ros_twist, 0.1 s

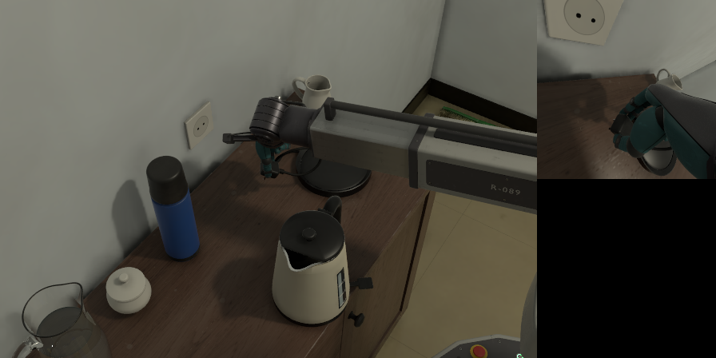R 740 40 890, -9 11 -99, 58 -80 -14, 31, tips 14 21 122, 24 67 123, 7 68 124, -8 29 64, -17 31 56. Camera 137 808 1959, 41 -52 -75, -81 -58 -4

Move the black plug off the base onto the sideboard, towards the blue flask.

twist: {linear: {x: 0.073, y: 0.073, z: -0.040}, angular: {x: 0.00, y: 0.00, z: -0.66}}
gripper: {position: 0.016}
thumb: {thumb_x: 0.000, thumb_y: 0.000, thumb_z: 0.000}
index: {index_x: 0.000, index_y: 0.000, index_z: 0.000}
middle: {middle_x: 0.000, middle_y: 0.000, middle_z: 0.000}
ring: {ring_x: 0.000, ring_y: 0.000, ring_z: 0.000}
little: {little_x: 0.000, little_y: 0.000, little_z: 0.000}
